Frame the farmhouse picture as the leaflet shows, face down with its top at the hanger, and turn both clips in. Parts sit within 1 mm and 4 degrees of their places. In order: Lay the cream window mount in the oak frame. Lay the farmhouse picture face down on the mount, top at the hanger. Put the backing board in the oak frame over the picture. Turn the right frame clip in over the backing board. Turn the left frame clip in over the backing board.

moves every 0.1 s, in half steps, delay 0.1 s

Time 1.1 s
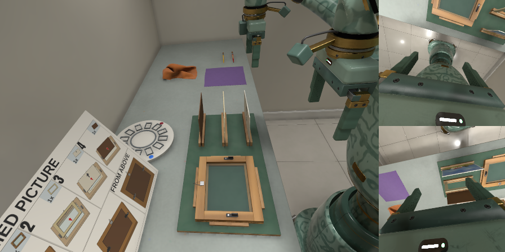C538 R545579429500600500494500400110e598539476 L558572335500600500506500600110e564515263

hold
B500503500
B500512499
B500523498
R501496493 L501500493 B501535497
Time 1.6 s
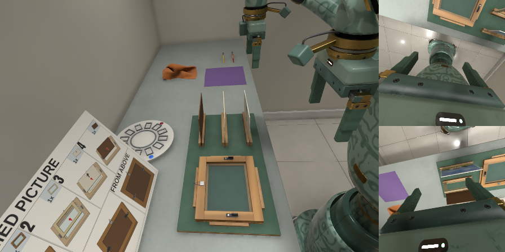C538 R545579427500600499494499400110e598539474 L558572332500600500506500600110e564515261

B501545497
B501552497
B501558496
B501561495
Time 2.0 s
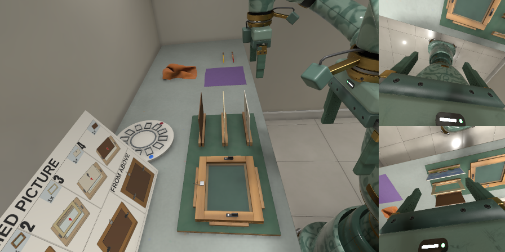C538 R544579408500600500493500400110e597539457 L556572313500600500507500600110e562515244

B501561495
B502559496
B502553497
B501547497
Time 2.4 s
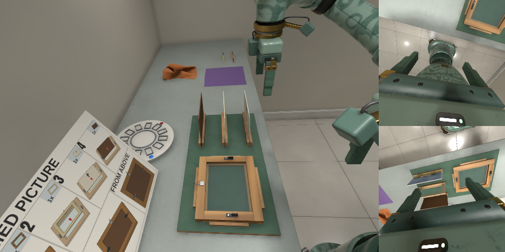C538 R542579383500600500492500400110e597539432 L553572289500600500508500600110e558515220

R502500501 B500537497
B500528498
B500515499
hold
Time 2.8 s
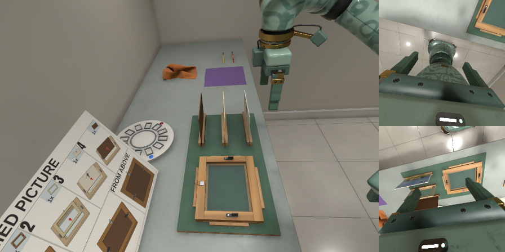C538 R542579369500600500491500400110e596539416 L552572274500600501509499600110e556515204

hold
hold
hold
hold
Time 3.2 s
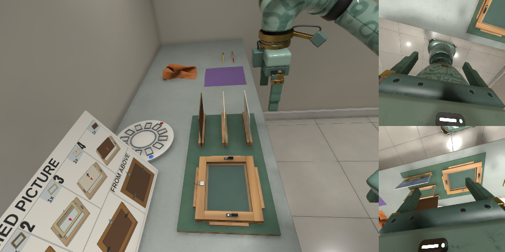C538 R542579370500600500491500400110e596539415 L551572275500600500509500600110e555515203

hold
hold
R491510518500522500491
R478522534500544500481
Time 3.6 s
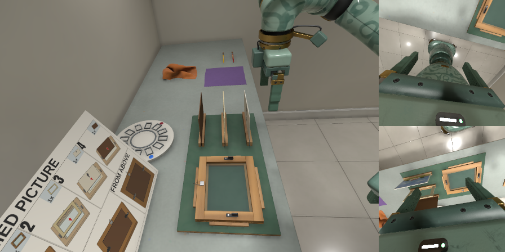C538 R541579370500600500490500401110e596539415 L551572275500600500509500600110e555515203

R470530548500558500500
R468530551500564500489
R468530551502564501500
R469530549502562501490
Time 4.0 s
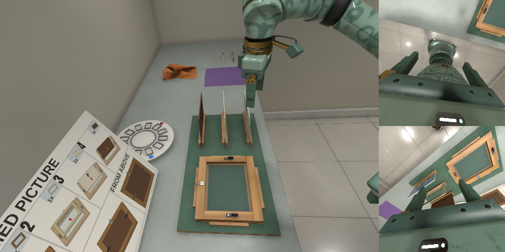C538 R535585380500600499449500414080e596543416 L551572275500600500509500600110e555515203

R469532552502564501500
R468532554502564501489
R468532551500564500500
R468530551500564500490
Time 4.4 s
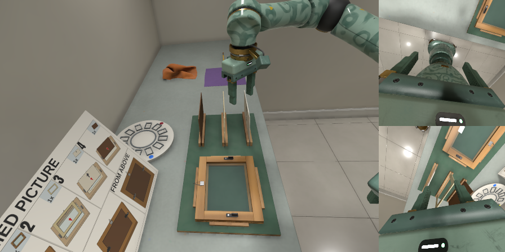C538 R528592391500600500415500447059e595547417 L551572275500600500509500600110e555515203

R468530551502564501500
R468530551502564501491
R471528546502560501500
R476524540502550501500
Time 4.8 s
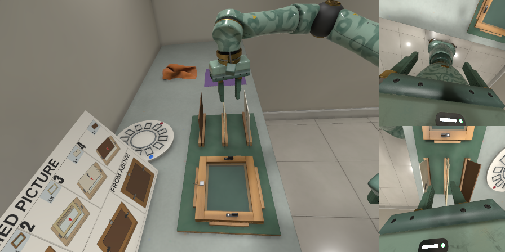C538 R521599401501600499400500491040e592550416 L551572275500600500509500600110e555515203

R486514524502530501500
hold
hold
hold
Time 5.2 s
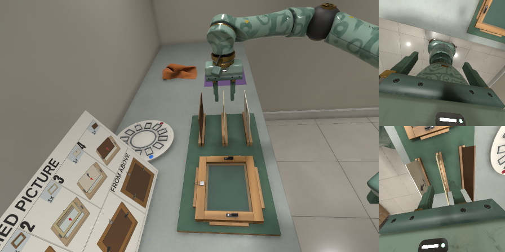C538 R518602406500600500401500510040e589552416 L551572275500600500509500600110e555515203

hold
hold
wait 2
R500512500
R498526499
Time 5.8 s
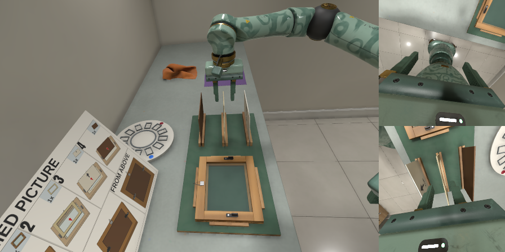C538 R518602406500600500400500510040e590552416 L551572275500600500509500600110e555515203

R498536499
R498538499
R500538500
R500532500
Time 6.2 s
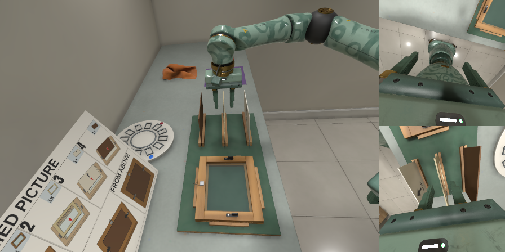C538 R517610405500600500400500510040e589555416 L551572275500600500509500600110e555515203

R500518500
hold
hold
R500498500500500500460
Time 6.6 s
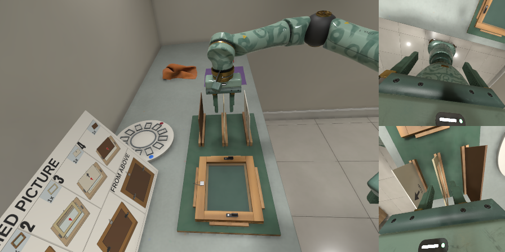C538 R517613406500600500400500510040e589556416 L551572275500600500509500600110e555515203

hold
hold
hold
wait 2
R501478498
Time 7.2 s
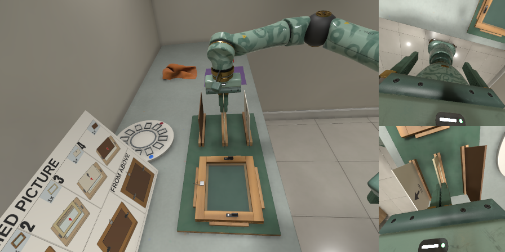C538 R517613406500600500400500510002e589556416 L551572275500600500509500600110e555515203

R501456498
R500440490
R500438477501500496500
R496458446501500486500
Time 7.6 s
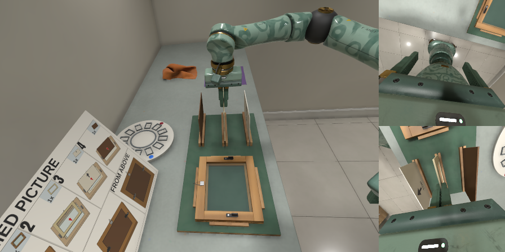C538 R517605405500600500400500510002e589553416 L551572275500600500509500600110e555515203

R492482417502500478500e443470463
R489498397503498477500e430474453
R490502393503498477500
R493504395501500476500
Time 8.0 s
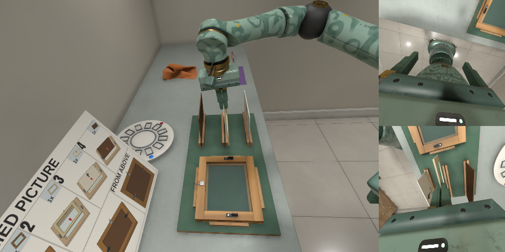C538 R515600389513599502401513509002e578547408 L551572275500600500509500600110e555514203

R492502394500500477500
R492504394500498477500
R492504397503498477500
R491506401502500478500
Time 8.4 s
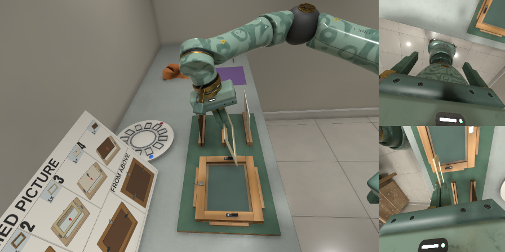C538 R514601367530595503405530509002e564546394 L551572275500600500509500600110e555515203

R492512410501500483500
R494518427500500490500
R495522442
R496522453498500499500
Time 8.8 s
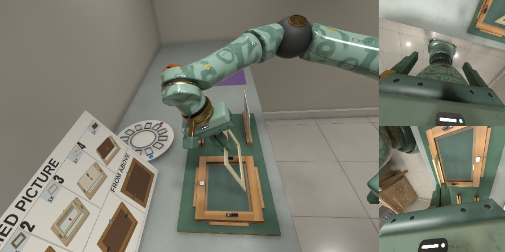C538 R512604348542590505410542509002e553547379 L551572275500600500509500600110e555515203

R496522463
R496514479
hold
hold
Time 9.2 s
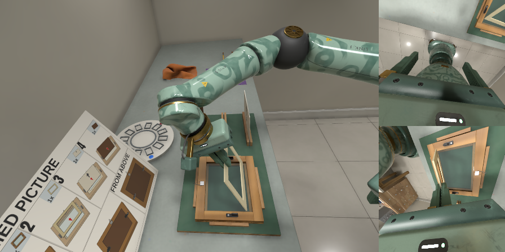C538 R511608340543590505410543509002e550551373 L551572275500600500509500600110e555515203

hold
hold
R503498500507496501500
R504498501516494500500
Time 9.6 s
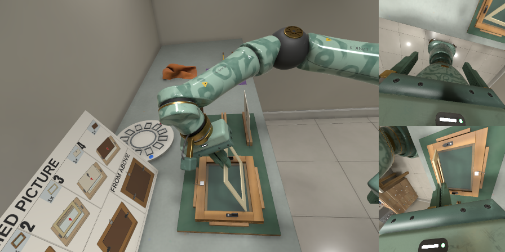C538 R511608340543590504410542509002e550551374 L551572275500600500509500600110e555515203

R504498501518492499500
R503498502517492498500
hold
R502498501503498500500
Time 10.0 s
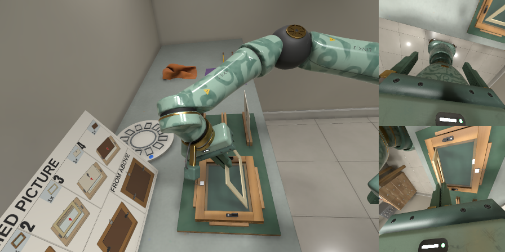C538 R511608341543589517410542509002e549548369 L551572275500600500509500600110e555515203

hold
R501498498
hold
hold
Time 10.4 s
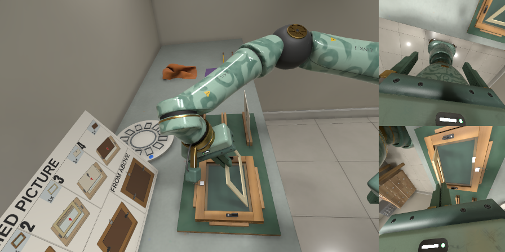C538 R512608341543588518410542509002e549548368 L551572275500600500509500600110e555515203

R502508497
R504514495503498500500
R508518493
R509516492500500500500
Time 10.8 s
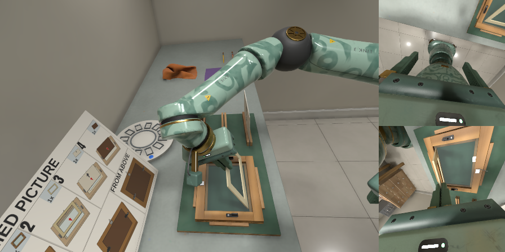C538 R512610340543588520410542508002e549549368 L551572275500600500509500600110e555515203

R506510492
R503502492
R502500497497502500500
R505502504494502501500
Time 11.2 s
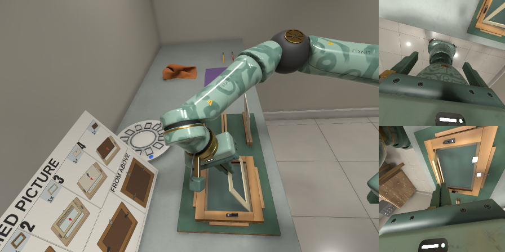C538 R513612339543588519410542509002e548550368 L551572275500600500509500600110e555515203

R505504507492504501500
R504502508492504501500
R502502507492504501500
R503502505
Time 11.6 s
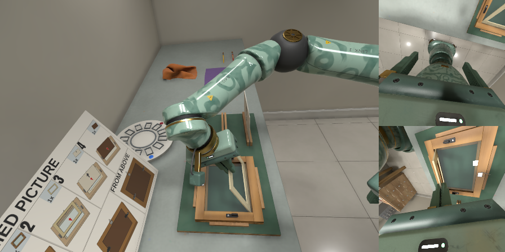C538 R513613340543589513410542508002e549551372 L551572275500600500509500600110e555515203

R508500503
R508500503500500500540
R504498501500500500540
R503498500500500500539
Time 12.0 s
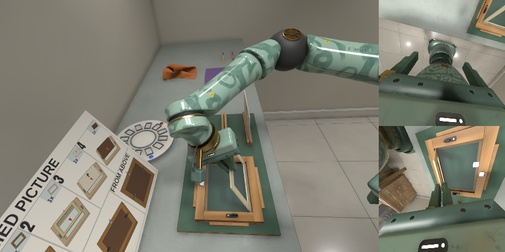C538 R514613341543590511410542509022e550552375 L551572275500600500509500600110e555515203

hold
R497500500
R489510501
R478522503
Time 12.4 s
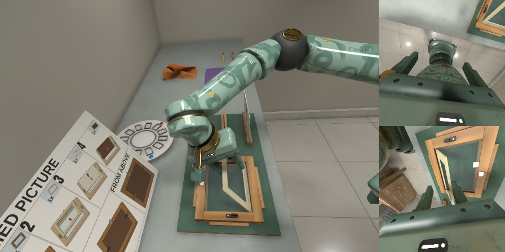C538 R514613341543590511410542509046e550552374 L551572275500600500509500600110e555515203

R472530503
R470534502
R473538502
R476540504
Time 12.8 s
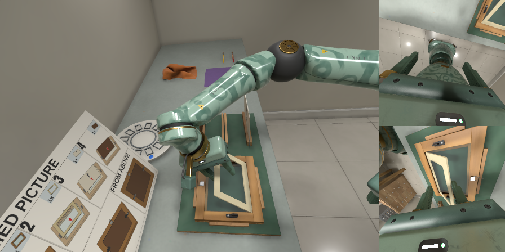C538 R508620341543589511410542509046e548556369 L551572275500600500509500600110e555515203

R480542502
R483540502
R489534501
R492526501
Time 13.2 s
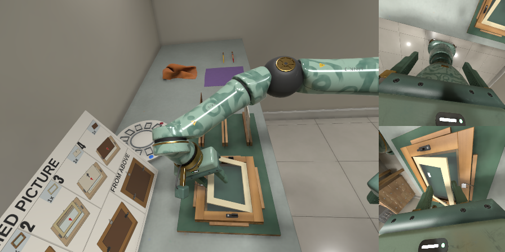C538 R504629342543589511410542509046e546563363 L551572275500600500509500600110e555515203

R492516501
R490506500
R487500500
R489492501
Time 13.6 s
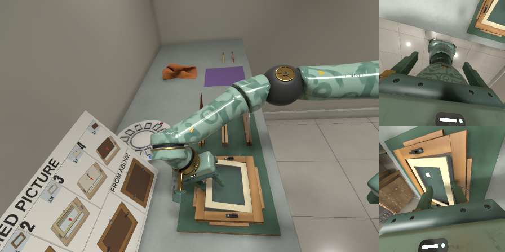C538 R502632342543590511410542509046e545566360 L551572275500600500509500600110e555515203

R492472501
R496450502
R499440502
R500446500
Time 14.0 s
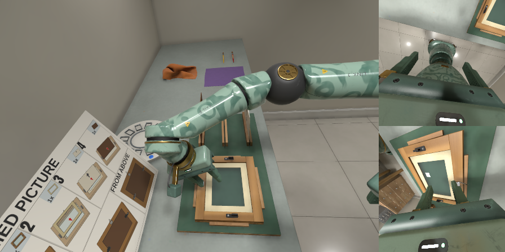C538 R500625342543590511410542508046e544563357 L551572275500600500509500600110e555515203

R501468498
hold
hold
hold
R510482513498500503500
